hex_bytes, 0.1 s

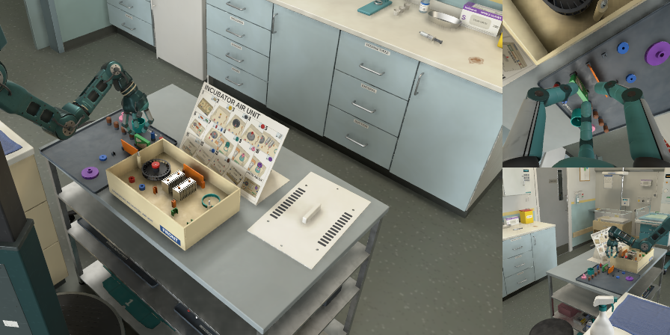R -375 1165 1585, -1 100 0, -98 -1 18, 31, tips 0 -24 152, 21 12 152, -20 12 153. Base. Camera 1308, 3 65 76, 100 -4 0

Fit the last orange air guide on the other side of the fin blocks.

7EF8498DA8157E8803CA7800800800800800800800800800800800800
